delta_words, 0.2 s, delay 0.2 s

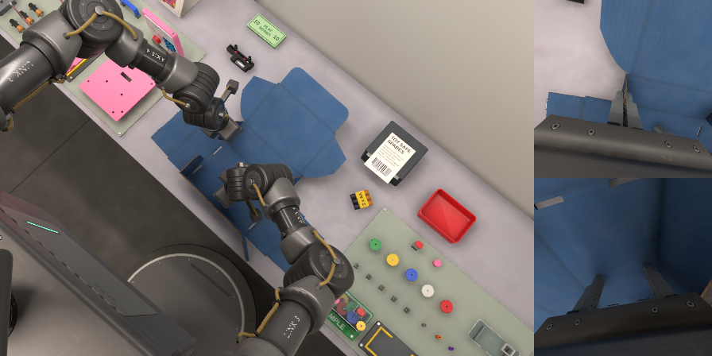R -104 1205 301, -21 96 20, -71 0 -71, 70. L -105 1157 450, 19 96 20, 70 1 -71, 3. Base. Camera 1222, -1 97 26, 100 1 0

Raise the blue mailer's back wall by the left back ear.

R right 3 down 13 cw 1 open 1 L left 38 down 16 near 41 tipaway 10 cw 1 tipright 11 close 3 B500500500
